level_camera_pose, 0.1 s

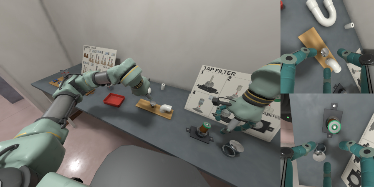R 361 358 213, 1 100 0, 75 -1 66, 57, tips 0 -36 146, 32 19 146, -31 18 146. L 29 335 409, 29 79 54, 39 -61 69, 51, tips 0 33 147, 29 -17 146, -29 -17 146. Base. Head 15 40. Camera 503, 0 64 76, 100 0 0
R590589303501600500575499566057t500500500i500500500m500500500 L507584352529579554539439569051t500500500i500500500m500500500 B500500500 E500500

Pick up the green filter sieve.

R581594311501600500576499565057 L507584352530579554539439569052m499501500
